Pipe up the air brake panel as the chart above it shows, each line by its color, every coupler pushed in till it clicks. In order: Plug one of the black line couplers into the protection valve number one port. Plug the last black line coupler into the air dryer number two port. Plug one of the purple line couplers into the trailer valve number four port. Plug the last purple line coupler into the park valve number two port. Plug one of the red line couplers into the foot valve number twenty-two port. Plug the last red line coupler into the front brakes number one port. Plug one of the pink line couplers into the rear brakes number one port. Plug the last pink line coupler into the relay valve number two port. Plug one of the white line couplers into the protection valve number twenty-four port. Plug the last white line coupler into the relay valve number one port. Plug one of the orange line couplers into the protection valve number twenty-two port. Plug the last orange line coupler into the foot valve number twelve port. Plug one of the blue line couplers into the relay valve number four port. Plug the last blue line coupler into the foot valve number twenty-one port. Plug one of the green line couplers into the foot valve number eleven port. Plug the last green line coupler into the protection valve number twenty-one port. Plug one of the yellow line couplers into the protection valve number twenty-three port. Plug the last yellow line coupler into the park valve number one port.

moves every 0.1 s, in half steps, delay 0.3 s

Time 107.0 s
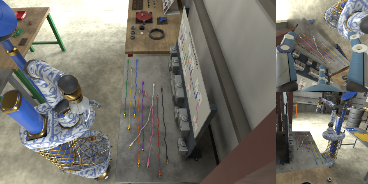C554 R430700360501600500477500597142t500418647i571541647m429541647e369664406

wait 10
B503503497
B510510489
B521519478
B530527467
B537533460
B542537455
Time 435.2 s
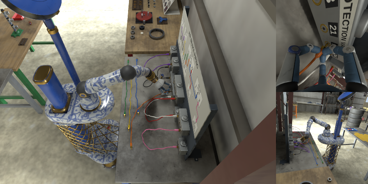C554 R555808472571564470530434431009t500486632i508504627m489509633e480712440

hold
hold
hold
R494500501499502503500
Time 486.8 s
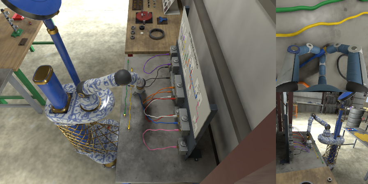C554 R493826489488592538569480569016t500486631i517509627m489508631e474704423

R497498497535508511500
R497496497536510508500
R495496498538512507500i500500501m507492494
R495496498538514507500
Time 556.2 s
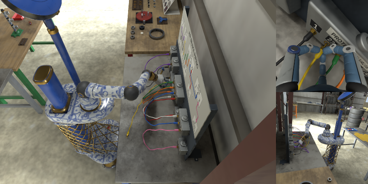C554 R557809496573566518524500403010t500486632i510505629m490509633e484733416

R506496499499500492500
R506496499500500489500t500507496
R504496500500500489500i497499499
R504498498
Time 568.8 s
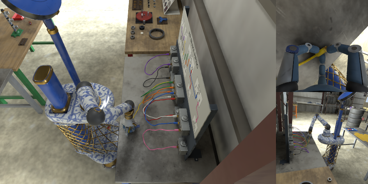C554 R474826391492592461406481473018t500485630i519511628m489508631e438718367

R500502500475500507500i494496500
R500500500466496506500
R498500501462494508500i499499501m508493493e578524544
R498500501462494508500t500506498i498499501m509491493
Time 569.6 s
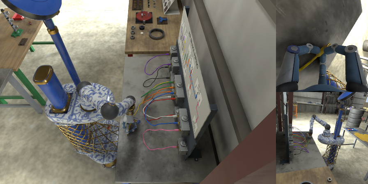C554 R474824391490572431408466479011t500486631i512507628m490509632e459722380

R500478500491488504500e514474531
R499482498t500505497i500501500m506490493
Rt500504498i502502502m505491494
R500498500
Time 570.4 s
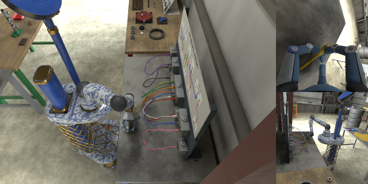C554 R474820391494559420411460477013t500486632i513509629m490508633e468721390

R503458512500496500500
R506444534502492499500m504492495
R511438556506488499500i499499499m506493494e490452526
R516434572507486501500t500505497i500499500m506492494e491452530
R517434580507484501500i499499500e493452534
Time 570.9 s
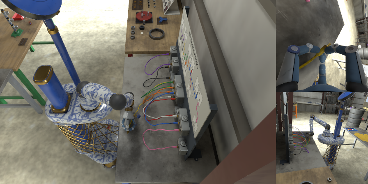C554 R474814393496559420412460475013t500485632i513509630m489507633e466714393

R519434583507482501500t500506496m506491493e493454540
R520436585507482501500e492456541
R520438587505478502500e495462544
R521442589503472503500e492454558
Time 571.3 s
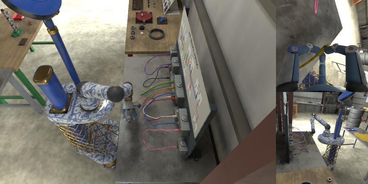C554 R478800409505564423416462462013t500485632i513508629m490507633e464703400

R523448593503468501500e489450570
R524450594502466499500e493462564
R524452594500466500500e497476554
R525454592500464500500e499484544
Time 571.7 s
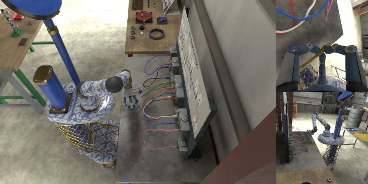C554 R483787428518567428425462446013t500485632i513508629m490507633e462694412

R527456591500462500500e498490536
R527460587500462500500e498492531
R529472577500462500500i500500501e502496525
R532480569500462500500e505498517
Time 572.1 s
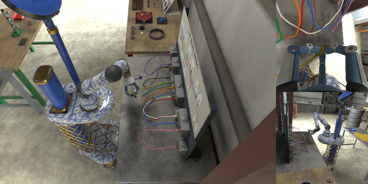C554 R489777449537567435442463428013t500485632i513508629m490507633e462690422

R534486564502462499500e505502511
R535488561502462499500e504504505
R535490561502460499500e505504502
R535490561502460499500e504504500
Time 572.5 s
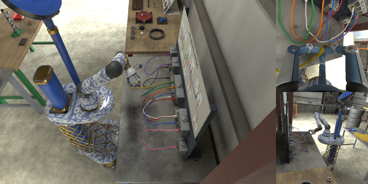C554 R497771465553567448464462415013t500485632i513508630m490507633e463689427

R535490561502460499500e505506496
R536490558502460499500e506508493
R538490558502462499500e507510491
R540492557504462500500e508512488
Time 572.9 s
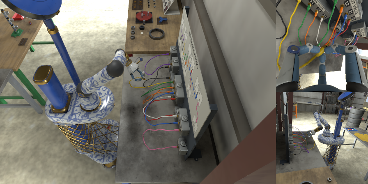C554 R505769479566567465490462408013t500485632i513508630m490507633e464691428

R547494552513468501500i500501501e511518471
R555496541524474500500e515526459
R563500536531480502500e517536449
R566500532535484505500e521544447
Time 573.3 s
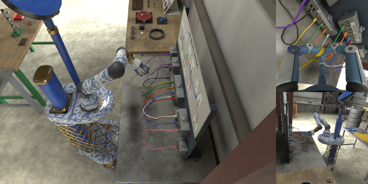C554 R513767492572567485515464408013t500485632i513508630m490507633e466693425

R569500533536484508500
R572502530535486511500
R572514519526490509500
R569526509515494504500e525550487
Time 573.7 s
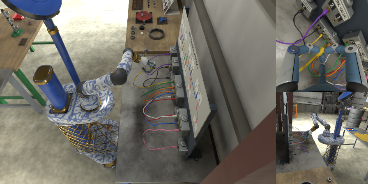C554 R527766501571570510528485405013t500485632i513508630m490507633e470702416

R563532503e524546496
R556534499504498500500
R547530497
R535524496
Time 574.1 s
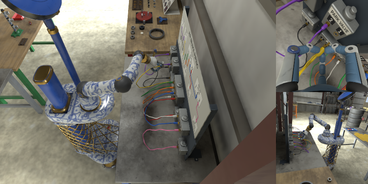C554 R543770506566571525535501406013t500485632i513508630m490507633e476712414

R520512496
Rt500504497i503502502m504493495
hold
hold
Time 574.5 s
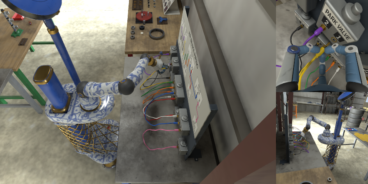C554 R551775505566570527536502407013t500485632i513508630m490507633e478716415

Rm505493494
R500500500i499500500
R502500499
R510494498500502500500
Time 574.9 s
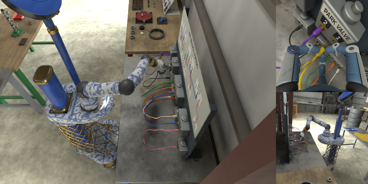C554 R551775505566570527535502407015t500485632i516510632m490507632e478716415

R520490496
R516494497
R510502498
R506506498
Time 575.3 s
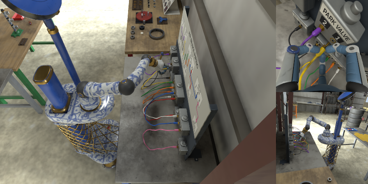C554 R553775505566570526535502406015t500485631i516510632m490507632e478716415

R506506498t500504498i499499499m504494495
R506502499
R507498501
R506496499501502497500
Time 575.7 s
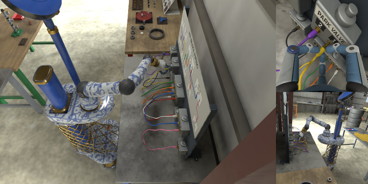C554 R555775504566570526535502406015t500485631i516510632m490507632e479717415

R504494500500502496500
R504494498499502492500i499500500m505493495
R504496498500504489500t500505497i499499499m506493494
Rt500506497i497497498m508493494
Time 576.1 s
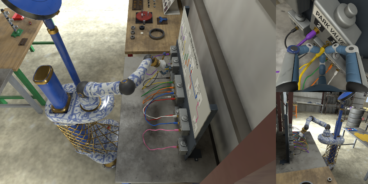C554 R556775504567569526534502406014t500485631i514509630m489508632e479717416

hold
hold
R504498498500504491500t500508495i496498497m511490491
R504498498500506485500t500509494i495497496m512490489
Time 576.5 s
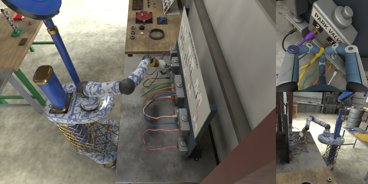C554 R556774504571566524532500405013t500485632i512507629m489507632e479717416

R506498499498508481500i496498497
R507498501498508481500
R507498501500506485500e507514506
R504498500501504487500m512489489
